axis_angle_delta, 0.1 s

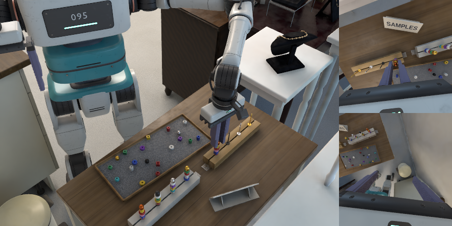R 426 -200 384, 0 0 -100, 0 -100 0, 128. L 507 330 95, 0 0 -100, 31 -95 0, 19. Camera 1153 -35 966, -66 21 -72, 30 95 0

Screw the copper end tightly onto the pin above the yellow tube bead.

right position: 0.0 0.0 0.0; rotation: -0.03 0.14 -0.99 0.1
left position: 0.0 0.0 0.0; rotation: 0.03 -0.09 -1.00 0.1; gripper: 0.8
